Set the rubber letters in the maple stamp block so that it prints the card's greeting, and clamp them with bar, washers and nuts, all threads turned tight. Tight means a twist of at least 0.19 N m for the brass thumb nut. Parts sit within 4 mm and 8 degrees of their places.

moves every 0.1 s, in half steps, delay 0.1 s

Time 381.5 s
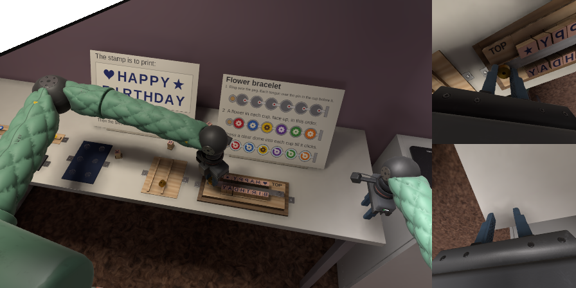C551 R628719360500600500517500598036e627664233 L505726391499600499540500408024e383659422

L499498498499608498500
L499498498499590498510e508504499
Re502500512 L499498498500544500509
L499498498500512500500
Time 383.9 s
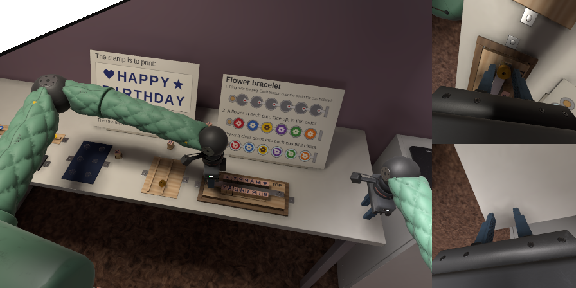C551 R628719360500600500517500598036e627665233 L505727391500600500484500599033e383658422

L497498499500390500500
L497498499500390500500
L497498499500394500500
L497496499500392500500e510498498
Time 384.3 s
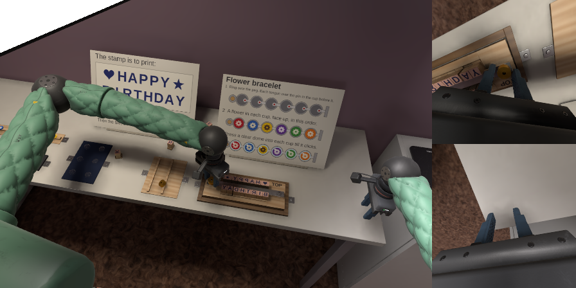C551 R628719360500600500517500598036e627665233 L505727391500600499412500547033e383658422

Re502494512 L497496499500392500500
L499496498500390500500
L499496496500392500500
L497502497498392501500
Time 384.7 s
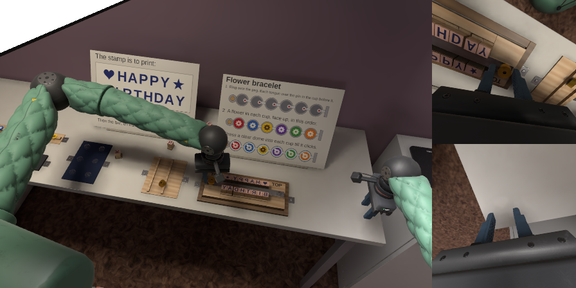C551 R628720360500600500517500598036e627664233 L505727391500600500403500477033e383656422

L498496501500392500500
L498496501500400500467
L497496497500438500500
L497498497500478500500
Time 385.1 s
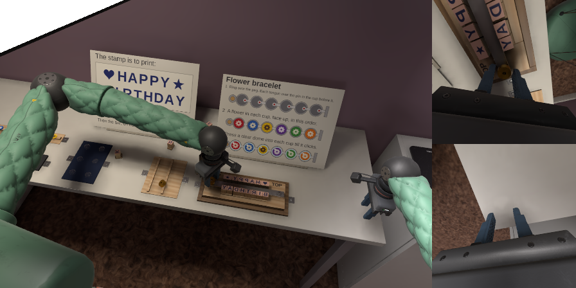C551 R628720360500600500517500598036e627664233 L505727391501600500438500421023e383656422

hold
hold
hold
L497498499500544500500
L497498499500588500500
